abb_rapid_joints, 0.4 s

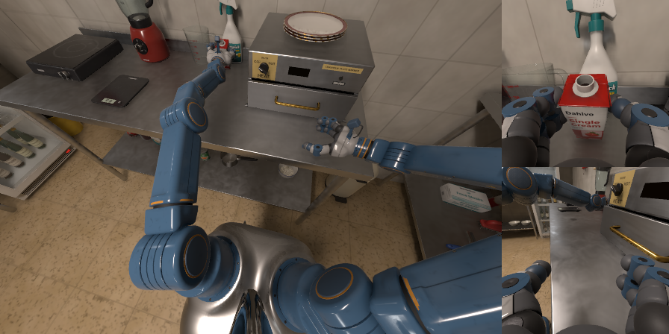R joints 39 25 26 122 69 53 -53, 457 -98 88, 33 92 -21, 94 -34 0, 85, tips 0 -55 116, 15 53 117, -15 53 117. L joints 15 68 9 36 -2 -16 62, 859 362 114, 98 20 -1, 20 -98 -3, 47, tips 0 37 116, 15 -34 117, -16 -32 117. Torso joints 75. Camera 48 17 494, 51 13 -85, 25 -97 0
T_ROB_R: MoveAbsJ [39.1,24.6,26.3,121.7,68.7,53.0,-53.3], vmax, fine, tool0;
T_ROB_R: g_MoveTo 85.3;
T_ROB_R: Set_thumb [0.0,-54.8,116.1];
T_ROB_R: Set_index [15.4,53.0,117.2];
T_ROB_R: Set_middle [-15.2,53.1,117.2];
T_ROB_L: MoveAbsJ [14.8,67.7,9.2,35.7,-2.2,-16.3,62.4], vmax, fine, tool0;
T_ROB_L: g_MoveTo 47.3;
T_ROB_L: Set_thumb [0.0,36.6,115.8];
T_ROB_L: Set_index [15.1,-34.3,117.3];
T_ROB_L: Set_middle [-15.8,-32.3,116.7];
Set_torso [74.6];

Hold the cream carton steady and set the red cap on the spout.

T_ROB_R: MoveAbsJ [39.1,24.5,26.3,121.8,68.7,53.0,-53.3], vmax, fine, tool0;
T_ROB_R: g_MoveTo 85.9;
T_ROB_R: Set_thumb [0.0,-55.9,115.9];
T_ROB_R: Set_index [15.4,53.4,117.1];
T_ROB_R: Set_middle [-15.2,53.5,117.2];
T_ROB_L: MoveAbsJ [14.3,66.0,7.8,37.9,0.4,-15.9,61.3], vmax, fine, tool0;
T_ROB_L: g_MoveTo 32.8;
T_ROB_L: Set_thumb [0.0,27.5,113.3];
T_ROB_L: Set_index [14.3,-24.8,114.4];
T_ROB_L: Set_middle [-14.4,-27.4,115.8];
